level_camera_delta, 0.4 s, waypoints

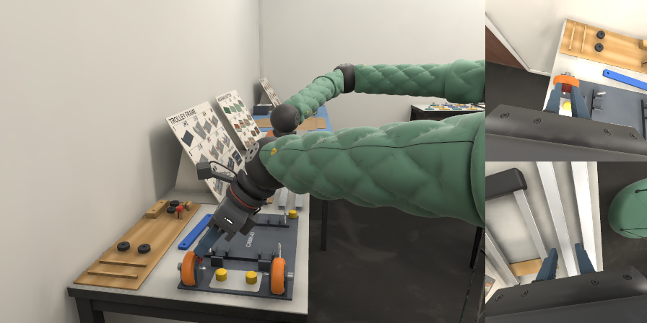R 120 376 985, 0 100 0, 98 0 -19, 34. L -83 327 551, -60 79 12, 19 0 98, 19. Base. Camera 1218, -1 29 96, 100 3 0

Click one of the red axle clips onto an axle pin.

R500500500 L500500503500500500481 B500500500
